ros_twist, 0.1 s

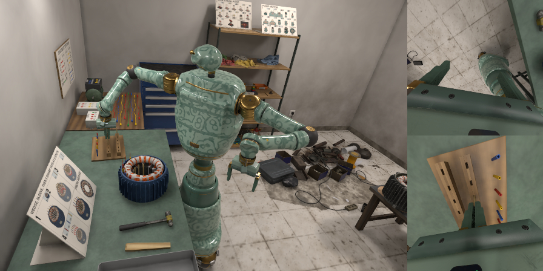R 268 -560 897, 0 0 -100, 75 -66 0, 3. L 338 358 1040, 0 -1 -100, 0 -100 1, 110. Base. Camera 1245 585 1772, -78 -38 -49, -49 86 11

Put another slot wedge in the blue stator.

right_twist: {linear: {x: 0.004, y: -0.001, z: 0.055}, angular: {x: 0.00, y: 0.00, z: 0.00}}
right_gripper: {position: 0.001}
left_twist: {linear: {x: 0.000, y: 0.000, z: 0.000}, angular: {x: 0.00, y: 0.00, z: 0.00}}
left_gripper: {position: 0.110}
cmd_vel: {linear: {x: 0.000, y: 0.000}, angular: {z: 0.00}}
